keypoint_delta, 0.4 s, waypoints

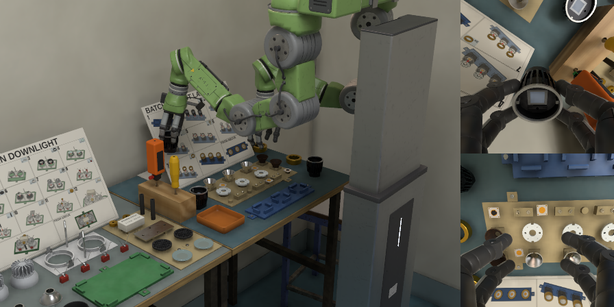R 118 844 2091, 0 100 0, -66 0 -75, 58, tips 18 -37 147, 18 37 147, -18 37 147, -18 -37 147. L -192 785 1989, -20 98 3, -15 0 -99, 40, tips 19 28 146, 18 -28 146, -18 -29 146, -18 29 146. Base. Camera 995, 0 39 92, 100 0 0

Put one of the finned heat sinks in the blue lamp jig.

R501500500502499503496499496t500500500i500500500m500500500r500500500 L643558454526500493479500459t500489497i500517495m500519495r500480494 B500500500
